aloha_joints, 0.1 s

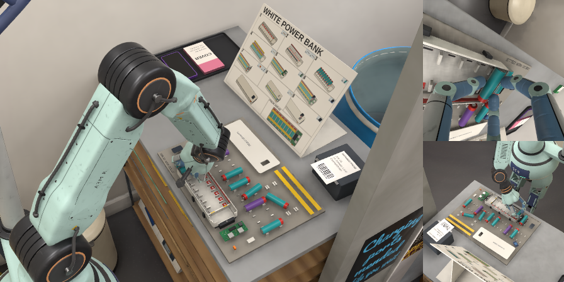R joints -13 26 122 59 33 -132, 376 219 44, -2 50 -86, -2 86 50, 27, tips 0 -22 146, 18 11 146, -17 11 145. Torso joints 275. Base. Camera 40 -531 1062, 32 59 -74, 88 -48 0
[-0.228, 0.456, 2.124, 1.029, 0.577, -2.299, 0.19, 0.000, -0.022, 0.146, 0.018, 0.011, 0.146, -0.017, 0.011, 0.145, 0.275, 0.000, 0.000, 0.000]

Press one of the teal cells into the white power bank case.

[-0.296, 0.422, 2.102, 0.780, 0.514, -2.001, 0.27, 0.000, -0.023, 0.146, 0.026, 0.012, 0.148, -0.026, 0.012, 0.148, 0.275, 0.000, 0.000, 0.000]
